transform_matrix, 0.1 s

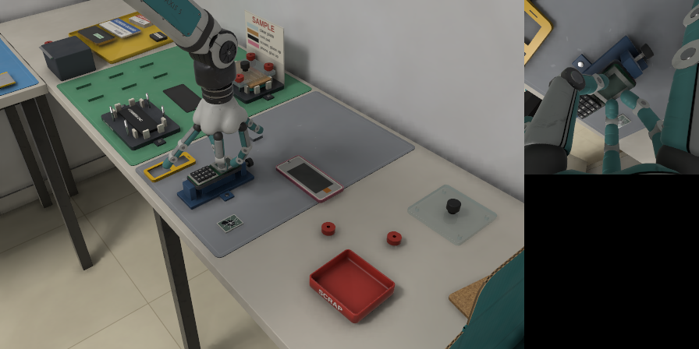R 547 359 65, 0 1 -100, 36 -93 -1, 24, tips 0 -19 146, 109 -35 133, 12 16 146, -12 17 146, -112 -37 130. Camera 464 -504 706, 14 77 -62, 98 -21 -3
matrix: 0.934 0.357 0.004 0.547 0.357 -0.934 0.008 0.359 0.006 -0.006 -1.000 0.065; gripper: 0.024; thumb: 0.000 -0.019 0.146; index: 0.109 -0.035 0.133; middle: 0.012 0.016 0.146; ring: -0.012 0.017 0.146; little: -0.112 -0.037 0.130

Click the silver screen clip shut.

matrix: 0.934 0.357 0.000 0.544 0.357 -0.934 0.005 0.358 0.002 -0.005 -1.000 0.052; gripper: 0.029; thumb: 0.000 -0.022 0.148; index: 0.112 -0.036 0.130; middle: 0.013 0.018 0.147; ring: -0.013 0.018 0.147
